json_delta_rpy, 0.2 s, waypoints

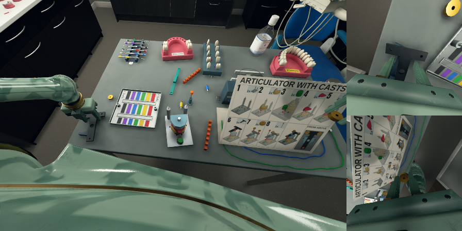R 364 -316 310, 0 0 -100, -77 -64 0, 23. L 303 456 30, -1 0 -100, 39 -92 -1, 50. Base. Head 15 60. Camera 102 17 592, 48 13 -87, 26 -97 0

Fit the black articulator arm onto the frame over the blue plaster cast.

{"right": {"position": {"x": 0.0, "y": 0.0, "z": 0.1}, "grip": 0.14}, "left": {"position": {"x": 0.7, "y": 0.0, "z": -2.3}, "rotation": {"roll": 0.1, "pitch": -0.1, "yaw": 0.0}}, "base": {"forward": 0.1, "left": -0.1, "turn_left": 0.0}, "head": {"pan": 0.0, "tilt": -0.1}}
